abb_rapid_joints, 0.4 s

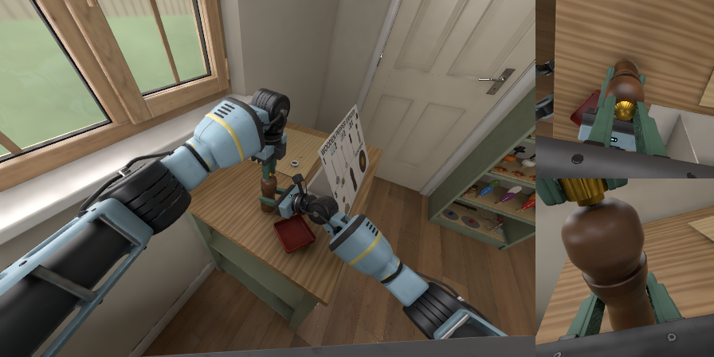R joints 53 21 -41 90 -122 32 -25, 606 -20 81, 59 74 -33, 78 -62 -1, 46. L joints 104 -8 -63 45 -118 103 101, 602 -26 189, 0 1 -100, 80 -60 -1, 23. Torso joints 432. Base. Camera 183 -4 566, 72 -3 -69, -4 -100 0
T_ROB_R: MoveAbsJ [53.3,20.7,-40.8,90.2,-121.7,31.8,-24.7], vmax, fine, tool0;
T_ROB_R: g_MoveTo 46.0;
T_ROB_L: MoveAbsJ [104.1,-8.0,-63.0,45.3,-117.7,103.0,100.8], vmax, fine, tool0;
T_ROB_L: g_MoveTo 22.5;
Set_torso [432.0];
Set_base [0.0,0.0,0.0];

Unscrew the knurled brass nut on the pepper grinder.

T_ROB_R: MoveAbsJ [53.3,20.6,-40.8,90.1,-122.3,32.3,-24.2], vmax, fine, tool0;
T_ROB_R: g_MoveTo 36.3;
T_ROB_L: MoveAbsJ [103.2,-9.0,-59.1,44.8,-121.4,104.9,150.5], vmax, fine, tool0;
T_ROB_L: g_MoveTo 0.0;
Set_base [-0.1,-0.2,0.0];
